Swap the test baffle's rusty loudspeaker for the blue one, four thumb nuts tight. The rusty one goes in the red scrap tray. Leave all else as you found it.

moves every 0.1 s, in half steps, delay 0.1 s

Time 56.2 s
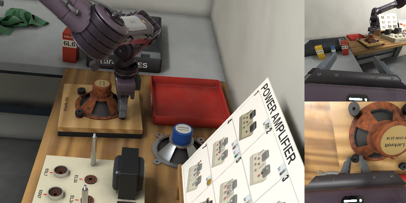C532 R498699543499600499468500595025e484604475 L378671645593515466465509407110e297592614

R500498500503388499500
R500498500503386499500
R500498500502384501500e517478511
R500498500502384501500
R499498502502386501500
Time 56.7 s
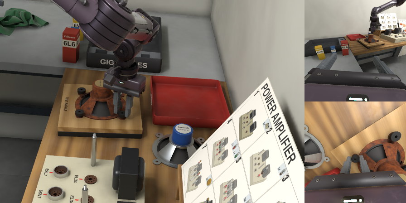C532 R498699543500600499401500517025e488599476 L378671644593515466465509407110e297592614

R499498502502386501500
R497498501502384501500
R497498501502384501500
R497498501502384501500
R497498501502386501500e512478515
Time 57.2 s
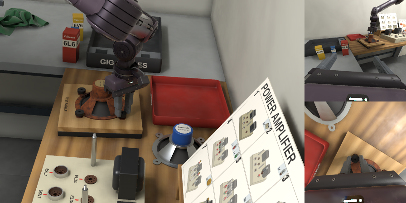C532 R498699543500600500440500420025e491594478 L378671645593515466465508407110e297592614

R497498501500386500500
R496498500500384500500
R496498500502384501500
R496498500501384503500
R496498500500386500500
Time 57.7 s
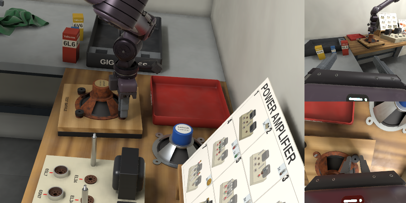C532 R498699543500600500543500410025e493589481 L378671645593515466465508407110e297592614

R497498498502386501500
R497498498502384501500
R497498498500384500500e510478518
R497498498500386500500
R498498496500386500500
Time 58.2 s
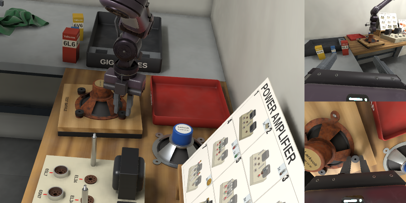C532 R498699544500600500600500496025e496584484 L378671645593515466465508407110e297592614

R498498496500386500500
R498498496500412500500
R499498497500456500500
hold
hold
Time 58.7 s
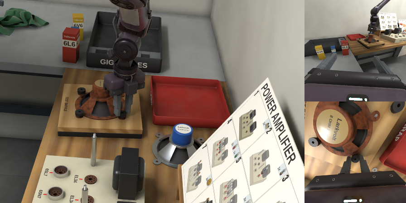C532 R498699544500600500583500556025e497581486 L378671645593515466465508407110e297592614

R499498497500502500510
R499498497500502500506
hold
hold
hold
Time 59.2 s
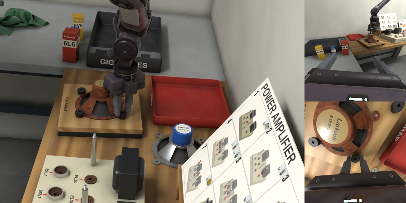C532 R498699543500600500583500555031e497581486 L378671645593515466465508407110e297592614

hold
R499498497500508500500
R499498497500548500500
R499498497500590500500
R501498498500610500500
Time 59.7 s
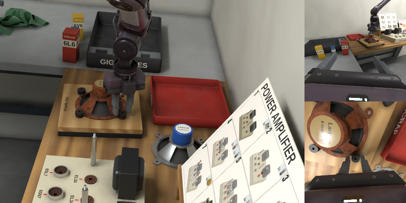C532 R498699543500600500597500523031e496583485 L378671645593515466465508407110e297592614

R499498497500614500500
R499498497500614500500e494514494
R501500498500616500500
R499500497500616500500
R499500497500614500500
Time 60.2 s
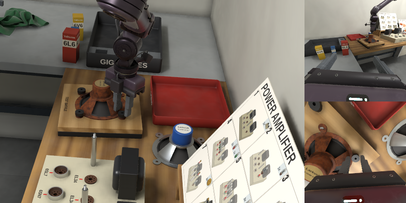C532 R498699543499600500565500424031e494588481 L378671645593515466465508407110e297592614

R499498497500614500500
R499498497500614500500
R501500498498614499500
R499500497498616499500
R498498499500616500500e494514498
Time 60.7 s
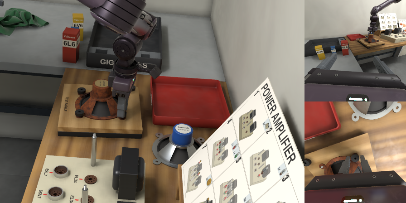C532 R498699543500600500463500407031e492593479 L378671645593515466465508407110e297592614

R499498497500614500500
R501500498500614500500
R499500497500614500500
R499500497500614500500
R498500499500614500500
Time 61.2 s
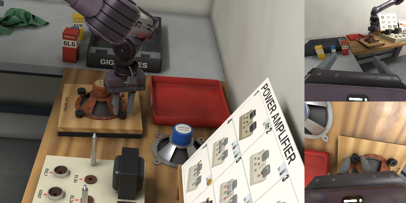C532 R498698543499600500401499490031e489597476 L378671645593515466465509407110e297592614

R499498497500614500500
R499498497500614500500e490514501
R499500497500616500500
R499502497500614500500
R498502499500614500500
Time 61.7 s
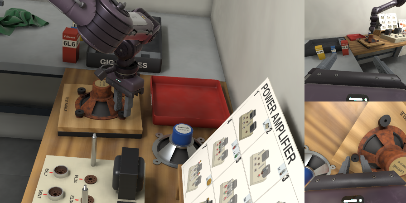C532 R498699543500600500445500584031e485602475 L378671645593515466465508407110e297592614

R500502500500606500500
R499502497500566500500
R499500497500524500500
hold
hold
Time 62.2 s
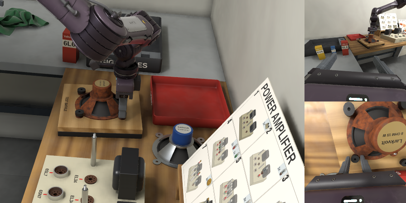C532 R498699543500600500494500600031e483605474 L378671645593515466465508407110e297592614

R499500497500498500486
hold
hold
R501498498
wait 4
R501498498500492500500
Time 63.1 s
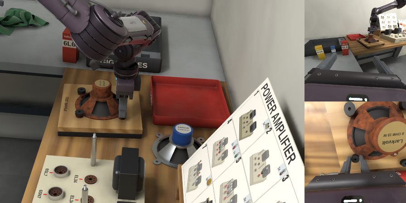C532 R498699543499600500493500600025e483605475 L378671645593515466465509407110e297592614

R501498498500452500500
R501498498500410500500e516480508
R501498498500390500500
R501498498502386501500
R500498500502386501500
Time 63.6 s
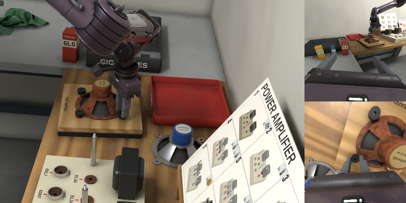C532 R498699543499600499432500573025e487601476 L378671645593515466465509407110e297592614

R500498500503384499500
R500498500503384499500
R500498500502386501500
R500498500502386501500e514480511
R498498499502386501500
